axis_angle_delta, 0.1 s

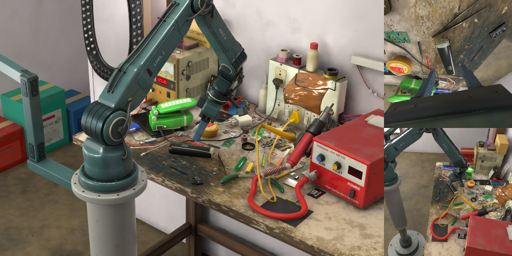R 433 79 83, -18 36 -92, -89 -45 0, 61. Camera -871 -970 940, 69 57 -45, 64 -77 1

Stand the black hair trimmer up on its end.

position: -0.3 0.7 -1.8; rotation: 0.89 0.45 0.00 6.1
